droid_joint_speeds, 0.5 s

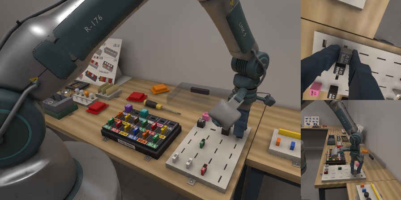R joints 48 52 92 -1 37 -116, 427 -446 35, -2 1 -100, -93 37 2, 25. Torso joints 287. Base. Camera -175 -318 504, 84 24 -49, 23 -97 -9

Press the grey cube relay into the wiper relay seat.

[-0.31, -0.31, 0.43, -0.01, -0.11, 0.32, 1.00, 0.000, 0.000, 0.000, 0.000]
